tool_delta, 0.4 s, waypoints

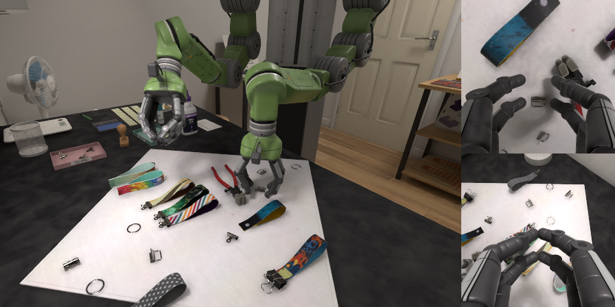R -157 240 547, -6 79 -62, -99 0 10, 0, tips 18 -6 146, 18 7 146, -18 6 146, -18 -7 146. L 71 379 555, 0 100 0, -96 0 27, 33, tips 19 24 146, 18 -25 147, -18 -25 147, -18 25 147. Base. Camera 414, 0 46 89, 100 0 0

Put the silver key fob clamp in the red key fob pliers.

R500500500500500499500t500503498i500496498m500496499r500503498 L492501517500500501502t500501500i500500500m500500500r500500500 B500500500
